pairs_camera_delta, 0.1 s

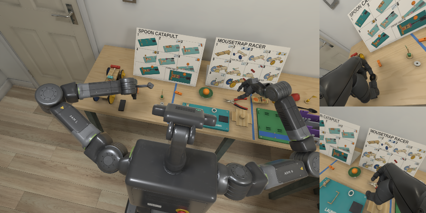R 407 -67 1037, -42 44 79, 19 -81 55, 19, tips 15 23 124, 15 71 126, 6 43 74, -10 41 66, -22 40 59. L -136 -68 1113, -1 55 83, 8 83 -55, 8, tips 18 -30 106, 18 -62 108, 7 -45 65, -10 -42 57, -22 -41 52. Base. Camera 1023, 2 -56 -83

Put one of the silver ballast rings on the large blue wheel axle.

R: position x=+0 y=+0 z=+0 grip=-1 thumb thumb_x=+0 thumb_y=+0 thumb_z=+0 index index_x=+0 index_y=+0 index_z=+0 middle middle_x=+0 middle_y=+0 middle_z=-1 ring ring_x=+0 ring_y=+0 ring_z=+0 little little_x=+0 little_y=+0 little_z=-1 | L: position x=-43 y=-9 z=+5 rotation rx=-0.3 ry=+5.6 rz=+8.3 grip=-8 thumb thumb_x=+0 thumb_y=-5 thumb_z=-3 index index_x=+1 index_y=+8 index_z=-4 middle middle_x=+0 middle_y=+0 middle_z=-1 ring ring_x=+0 ring_y=-1 ring_z=-1 little little_x=+0 little_y=-1 little_z=-1 | base forward=+0 left=+0 turn_left=+0.0
